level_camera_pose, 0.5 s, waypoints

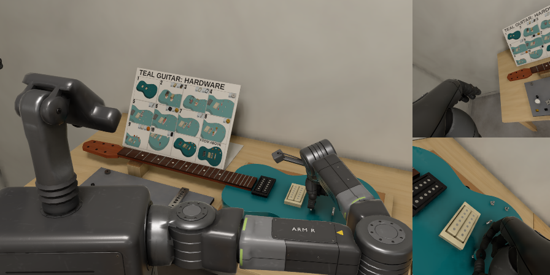R 276 745 890, -2 99 -11, 41 11 90, 8, tips 17 31 107, 19 61 108, 7 45 63, -10 43 55, -22 42 50. L -527 356 920, 1 100 1, -1 1 -100, 96, tips 15 12 123, 21 -106 124, 4 -106 125, -13 -107 122, -28 -104 102. Base. Camera 817, -1 51 86, 100 2 0
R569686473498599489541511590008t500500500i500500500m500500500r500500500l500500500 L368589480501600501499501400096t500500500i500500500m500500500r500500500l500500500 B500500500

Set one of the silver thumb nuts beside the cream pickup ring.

R569688473498599485541514590000t502506497i501493496r500499500l501499500 L368589480500600500500500400096
